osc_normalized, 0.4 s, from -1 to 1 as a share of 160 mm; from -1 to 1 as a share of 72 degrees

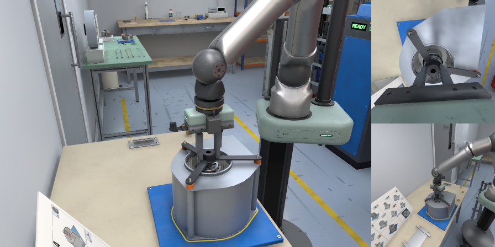R 476 -277 196, 0 0 -100, -38 93 0, 33. Base. Camera 1136 -239 586, -90 -13 -42, -13 99 -2

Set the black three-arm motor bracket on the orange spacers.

[-0.002, 0.004, -0.004, -0.006, -0.003, 0.000, 0.14, 0.000, 0.000, 0.000]
